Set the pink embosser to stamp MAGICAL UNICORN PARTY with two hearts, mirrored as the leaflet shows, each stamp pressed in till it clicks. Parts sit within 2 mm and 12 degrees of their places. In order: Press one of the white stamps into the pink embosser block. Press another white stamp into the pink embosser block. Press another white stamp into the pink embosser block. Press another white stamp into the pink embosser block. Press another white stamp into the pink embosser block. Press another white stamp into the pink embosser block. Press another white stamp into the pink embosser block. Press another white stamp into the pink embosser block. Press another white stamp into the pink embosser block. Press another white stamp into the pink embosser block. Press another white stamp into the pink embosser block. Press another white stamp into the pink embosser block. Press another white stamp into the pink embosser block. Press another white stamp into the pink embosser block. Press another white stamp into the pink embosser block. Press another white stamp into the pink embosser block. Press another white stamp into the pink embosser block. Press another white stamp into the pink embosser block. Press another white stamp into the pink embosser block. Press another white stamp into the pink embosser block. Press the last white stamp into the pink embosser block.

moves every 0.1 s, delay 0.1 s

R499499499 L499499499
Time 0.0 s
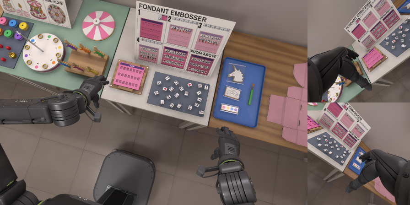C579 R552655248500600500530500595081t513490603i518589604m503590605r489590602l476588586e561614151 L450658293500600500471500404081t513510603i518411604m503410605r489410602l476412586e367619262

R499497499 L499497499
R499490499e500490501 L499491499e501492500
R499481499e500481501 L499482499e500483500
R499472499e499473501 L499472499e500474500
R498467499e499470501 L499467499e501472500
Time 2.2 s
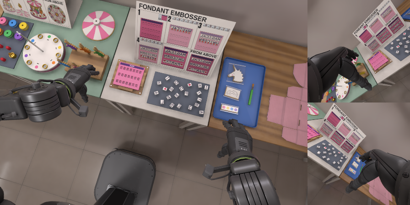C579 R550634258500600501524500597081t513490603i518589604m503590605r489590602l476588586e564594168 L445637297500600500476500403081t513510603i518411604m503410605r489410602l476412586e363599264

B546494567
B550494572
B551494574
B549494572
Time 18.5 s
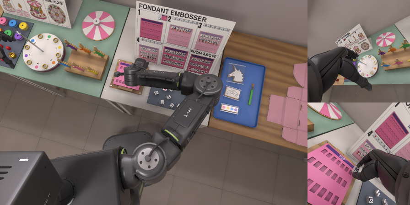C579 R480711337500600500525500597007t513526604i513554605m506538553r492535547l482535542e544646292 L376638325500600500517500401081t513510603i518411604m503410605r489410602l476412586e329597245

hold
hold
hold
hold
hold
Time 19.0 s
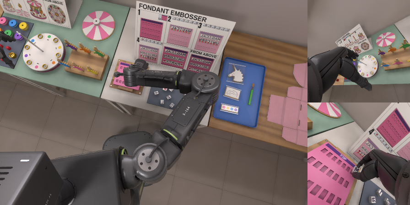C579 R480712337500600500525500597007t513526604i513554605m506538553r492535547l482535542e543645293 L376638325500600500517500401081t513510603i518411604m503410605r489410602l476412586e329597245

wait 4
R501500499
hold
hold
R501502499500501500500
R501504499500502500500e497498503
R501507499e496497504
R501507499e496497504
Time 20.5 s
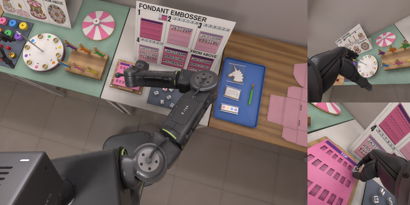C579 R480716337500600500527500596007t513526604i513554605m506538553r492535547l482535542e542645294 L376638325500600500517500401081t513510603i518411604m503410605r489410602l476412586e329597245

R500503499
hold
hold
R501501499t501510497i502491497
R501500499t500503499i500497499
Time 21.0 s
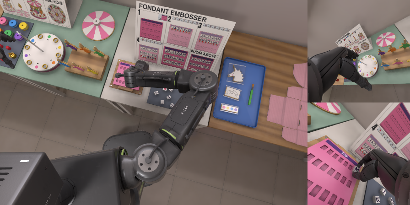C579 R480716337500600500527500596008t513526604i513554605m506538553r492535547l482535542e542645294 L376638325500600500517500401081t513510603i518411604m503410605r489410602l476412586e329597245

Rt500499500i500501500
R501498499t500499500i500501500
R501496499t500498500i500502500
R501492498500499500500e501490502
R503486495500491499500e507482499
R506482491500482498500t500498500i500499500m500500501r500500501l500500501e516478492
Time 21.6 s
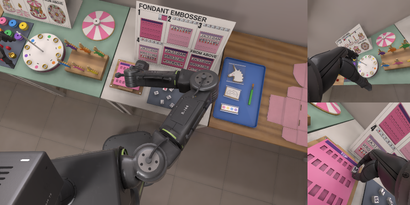C579 R480715337500600500526500596011t513524604i513556605m506538553r492535547l482535542e542644294 L376638325500600500517500401081t513510603i518411604m503410605r489410602l476412586e329597245

R510484485500469496500i500500501m500499504r500500503l500499503e527480481
R514488479500459495500m500498506r500499503l501497503e534486470
R516492476500452494500i500501500m500499506r500499506l500499503e537487464
R517494475501450494500l501498503e535486462
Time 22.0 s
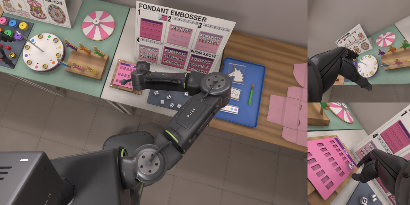C579 R484710332505600501491500600012t513522604i513557606m506536557r492535550l482533545e550638289 L376638325500600500517500401081t513510603i518411604m503410605r489410602l476412586e329597245

R517496476502451495500m500501503
R516497477503453496500m500500502l501499502
R515498478503456497500r500500502
R513499480503460497500m500500502l500500501
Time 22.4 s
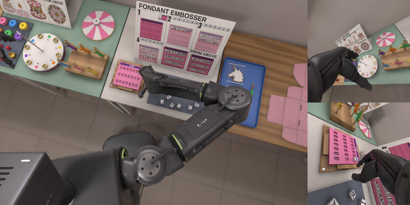C579 R489709325510599507440500580013t513522604i513557605m506536561r492534554l482532548e561634277 L376638325500600500517500401081t513510603i518411604m503410605r489410602l476412586e329597245

R512500482503465498500l500500501
R511500485503469498500l500500501
R510500487503472498500e508498483
R509500488503475499500e506501486
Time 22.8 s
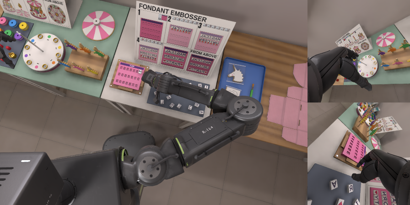C579 R493709319508599514413500550013t513522604i513557605m506537562r492534556l482532549e566631268 L376638325500600500517500401081t513510603i518411604m503410605r489410602l476412586e329597245

R508501488502476499500l500501501e505502488
R508501488502477499500
R508501488503477499500
R508501488503476499500
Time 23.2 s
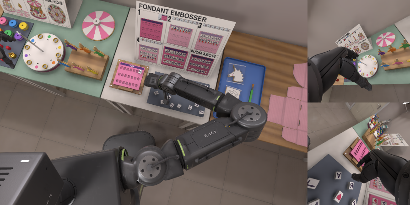C579 R496710316505598519403500524013t513522604i513557605m506537562r492534556l482533550e568631263 L376638325500600500517500401081t513510603i518411604m503410605r489410602l476412586e329597245

R509502487503475500500
R509503486503473500500
R510505485504472501500
R510507486504472501500
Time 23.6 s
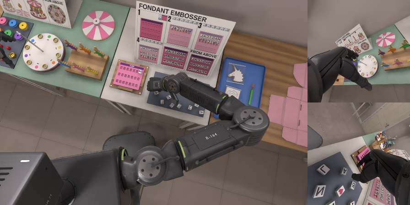C579 R499710312499597523400500496013t513522604i513557605m506537562r492534556l482533550e569632261 L376638325500600500517500401081t513510603i518411604m503410605r489410602l476412586e329597245

R507509490503479501500
R504509494501488500500
R501507497
R500504499500498499500
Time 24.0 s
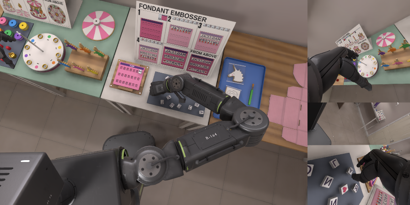C579 R501714309493597525404500474013t513522604i513557605m506537562r492534556l482533550e569632261 L376638325500600500517500401081t513510603i518411604m503410605r489410602l476412586e329597245

R500501499
hold
hold
R499504499
R499508499500499500500
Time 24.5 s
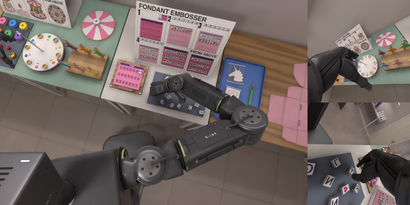C579 R501714309493597525404500473013t513522604i513557605m506537562r492534556l482533550e569632261 L376638325500600500517500401081t513510603i518411604m503410605r489410602l476412586e329597245

R499511498
R500511499
R500509499
R500506499
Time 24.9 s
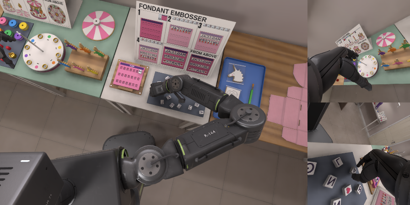C579 R501717309493597524404500472013t513522604i513557605m506537562r492534556l482533550e568633263 L376638325500600500517500401081t513510603i518411604m503410605r489410602l476412586e329597245

hold
hold
hold
Rt500503500i500498500
Rt500505500i500496500
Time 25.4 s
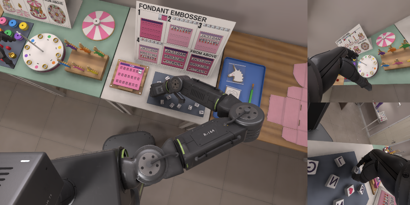C579 R501719309493597525404500472013t513522604i513557605m506537562r492534556l482533550e568634264 L376638325500600500517500401081t513510603i518411604m503410605r489410602l476412586e329597245

hold
Rt500504500i500496500
Rt500503499i500497499
Rt501508498i501493498m500500498r500500498l500500498
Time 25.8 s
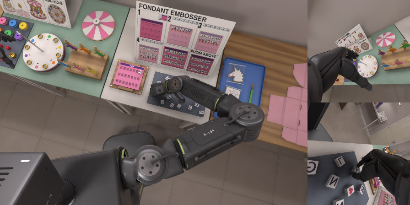C579 R501719309493597525404500472008t513525605i513555605m506537562r492534556l482533550e568634264 L376638325500600500517500401081t513510603i518411604m503410605r489410602l476412586e329597245

Rt501513496i502488496m500500497
Rr500500497
Rt501513496i502487496m500500497l501500498
R500497499r499500498
R500493499m500500497r499500498l501500498
R499486499r500500498l500500498
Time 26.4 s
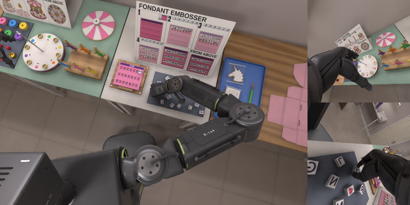C579 R501719309493597525404500472007t513526604i513554605m506537558r492534552l483533547e568633263 L376638325500600500517500401081t513510603i518411604m503410605r489410602l476412586e329597245

R497480502500497500500
R489474514500486500500m500500497r500500498l500500498
R478472527500473500500e481494542
R469476539500462500500e466495564
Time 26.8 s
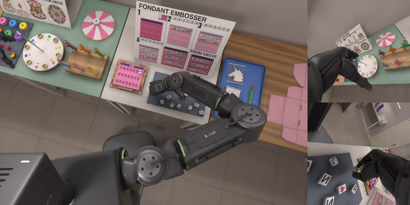C579 R500712311491597524406500465007t513526604i513554605m506537555r492534550l482533545e568632263 L376638324500600500517500401081t513510603i518411604m503410605r489410602l476412586e329597245

R464482545500457500500m500501498r500501498l500501499e455497571
R462490547500455500500e444502572
R461495545500455500500e434506569
R463501542501457500500e429509561
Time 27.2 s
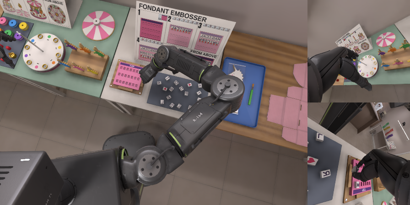C579 R488707326481597517434500425007t513526604i513554605m506538553r492535548l482534544e555632284 L376638325500600500517500401081t513510603i518411604m503410605r489410602l476412586e329596245

R467505537501462500500
R475509527501472500500
R485513516501483500500r500501499l500501499
R493512507501492500500
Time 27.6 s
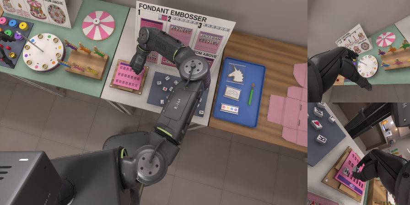C579 R477709337475597507470499405007t513526604i513554605m506538553r492535548l482534544e533635302 L376638325500600500517500401081t513510603i518411604m503410605r489410602l476412586e329596245

R499509502
hold
R501502499
hold
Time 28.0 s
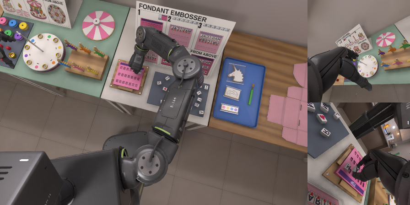C579 R476711339474596507474500403007t513526604i513554605m506538553r492536547l482535543e528638304 L376638325500600500517500401081t513510603i518411604m503410605r489410602l476412586e329596245

hold
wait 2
R501502499500500499500
R501505499500501498500
R500508499
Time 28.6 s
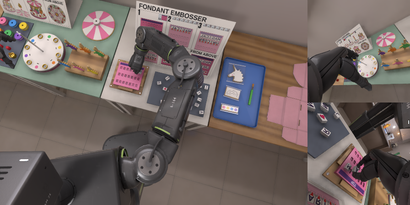C579 R476712339475597507474500403007t513526604i513554605m506538553r492536547l482535543e528638304 L376638325500600500517500401081t513510603i518411604m503410605r489410602l476412586e329596245

R500508499
R500508499
R500507499
R500507499
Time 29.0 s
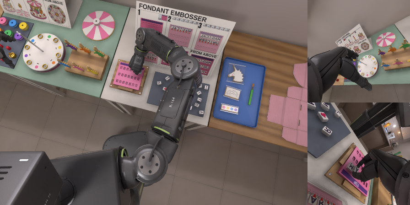C579 R476715339476597507473500404007t513526604i513554605m506538553r492536547l482535543e527639304 L376638325500600500517500401081t513510603i518411604m503410605r489410602l476412586e329596245

R500506499
hold
R501502499
hold
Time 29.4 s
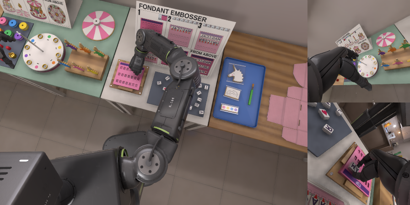C579 R476717339476597507473500404007t513526604i513554605m506538553r492536547l482535543e526641304 L376638325500600500517500401081t513510603i518411604m503410605r489410602l476412586e329596245

hold
R501501499t500506498i501494498
R501500499t501500500i500499500
R501499499t500499500i500501500
R500498499t500499500i500502500
R500496499t500499500
R501492498t500499500
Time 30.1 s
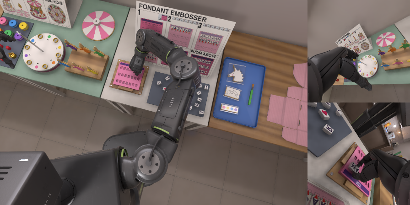C579 R476716339476597507473500404010t512524604i513556605m506538553r492536547l482535543e526640304 L376638325500600500517500401081t513510603i518411604m503410605r489410602l476412586e329596245

R504485494500501500500e508487498
R510478488500502499500e518482494
R521477477499506497500t500498500m500499504r500498502l500499501
R532479465498509495500m500498506r500498505l500498504
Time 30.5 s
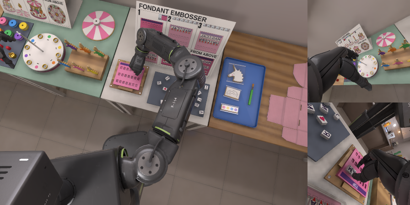C579 R478712337477597508472501404011t512524604i513556605m506538553r492536547l482535543e529637303 L376638325500600500517500401081t513510603i518411604m503410605r489410602l476412586e329596245

R540485457497511494500m499498506r500498505l500499503
R543489453496511494500m499500505l501498503e548486465
R544493452496512494500i500501500m499501504l501499504
R544496452496512493500m500501503r500500502
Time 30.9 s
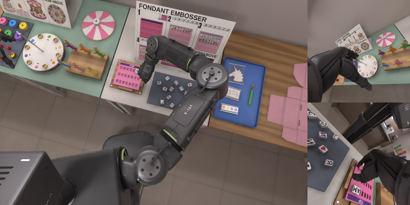C579 R491707324485598508461501408012t512522604i513557605m505536559r492533552l482533546e545631294 L376638325500600500517500401081t513510603i518411604m503410605r489410602l476412586e329597245

R544499452495512493500
R545501452495512493500m500500501r500500502
R545504452495512494500m500500501
R544507453495512494500r500500501e529500451
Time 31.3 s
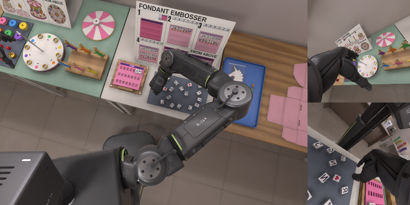C579 R506706308493600505448501415012t512522604i513558605m505536562r492533554l482532550e559630279 L376638325500600500517500401081t513510603i518411604m503410605r489410602l476412586e329597245

R540514456495511494500
R534519462495509495500
R523519474
R512514487498503498500
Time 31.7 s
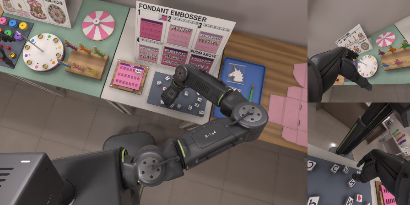C579 R519711295499600501438500421012t512522604i513558605m505536562r492533555l482532550e568630264 L376638325500600500517500401081t513510603i518411604m503410605r489410602l476412586e329597245

hold
R501503499
hold
hold
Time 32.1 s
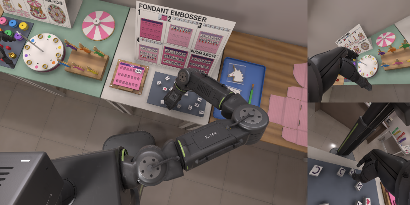C579 R521714293500600500437500423012t512522604i513558605m505536562r492533555l482532550e569631262 L376638325500600500517500401081t513510603i518411604m503410605r489410602l476412586e329597245

hold
R499504499
R499509499
R499512499
R499512499
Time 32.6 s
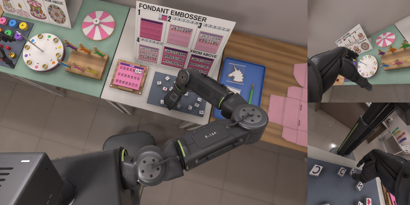C579 R521715293500600500437500422012t512522604i513558605m505536562r492533555l482532550e568631262 L376638325500600500517500401081t513510603i518411604m503410605r489410602l476412586e329597245

R500508499
R500506499
hold
hold
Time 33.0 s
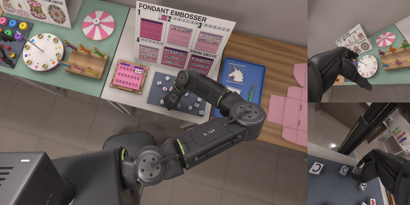C579 R521719293500600500437500423012t512522604i513558605m505536562r492533555l482532550e568632264 L376638325500600500517500401081t513510603i518411604m503410605r489410602l476412586e329597245

hold
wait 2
Rt501502500i500499500
Rt501504500i500497500
Rt500504500
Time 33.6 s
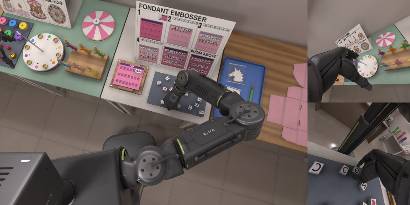C579 R521719293500600500437500422012t513523604i513557605m505536562r492533555l482532550e568632264 L376638325500600500517500401081t513510603i518411604m503410605r489410602l476412586e329597245

Rt500504500i500497500
Rt500499500i500499500
Rt500504499i500496499
Rt501509498i501491498m500500498r500501498l500501499
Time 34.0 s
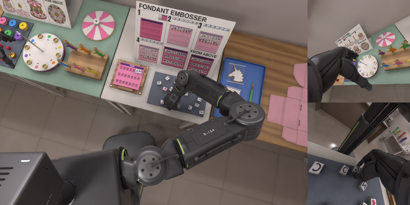C579 R521719293500600500437500422009t513525605i513556605m505536562r492533555l482532550e568632264 L376638325500600500517500401081t513510603i518411604m503410605r489410602l476412586e329597245

Rt502513496i502488497m500500497r500500497l500500498
Rt501512496l501500498
R500496499t501513496i502488496m500500497r500500498l501500498
R499492499m500500497r500500498l501500498
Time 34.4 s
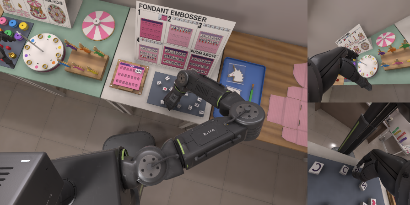C579 R521719293500600500437500422006t513527604i513555605m505536560r492533552l483533548e568632264 L376638325500600500517500401081t513510603i518411604m503410605r489410602l476412586e329597245

R498483500501502500500i501487496r500500498l500500498
R495475503501507500500m500500497r500500498l500500498
R487471511500521500500
R478472520500535501500m500500497r500501498l500500498
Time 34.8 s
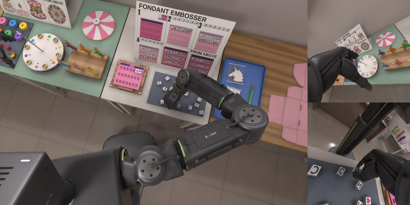C579 R520713294500600501434501425006t513527604i513554605m505536556r492533550l483533545e569631262 L376638325500600500517500401081t513510603i518411604m503410605r489410602l476412586e329597245

R471478527500546501500
R468483529500550501500
R468487529500551501500m500501499r499501499l500501499
R468490529500550501500
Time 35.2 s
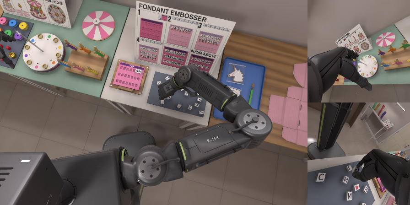C579 R511706302501600500406501466006t513527604i513554605m505536554r492534548l482533544e570631259 L376638325500600500517500401081t513510603i518411604m503410605r489410602l476412586e329597245

R471493527500547501500
R473494524501542501500
R476496521501537501500
R479497518501533501500r500501499l500501500
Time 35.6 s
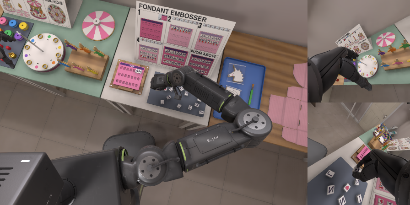C579 R502704311501600499402501518007t513527604i513554605m505537553r491535548l482534543e570631259 L376638325500600500517500401081t513510603i518411604m503410605r489410602l476412586e329597245

R481498516501529501500e497497513
R483498514501526501500e495496514
R484498513501524501500
R485499513501523500500
